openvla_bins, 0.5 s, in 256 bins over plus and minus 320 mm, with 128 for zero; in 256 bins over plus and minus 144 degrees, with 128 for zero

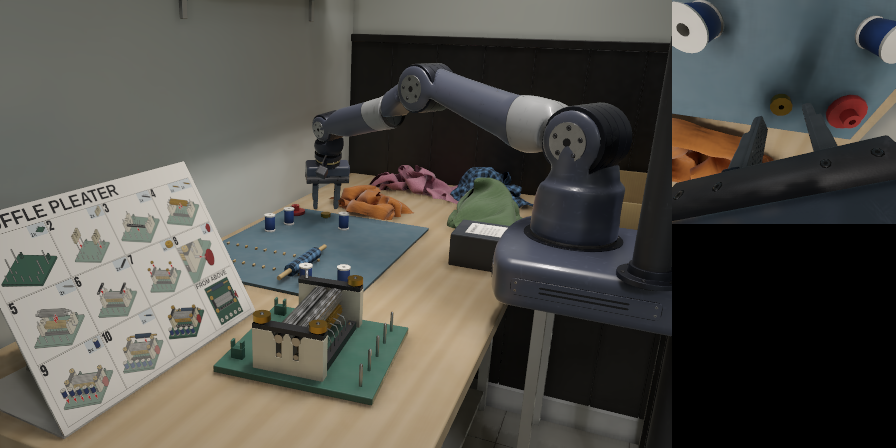R -28 -54 1678, -5 85 53, -99 2 -14, 43. Base. Camera 510, 2 -95 -31

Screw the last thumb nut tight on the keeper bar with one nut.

128 135 130 128 128 128 100 128 128 128
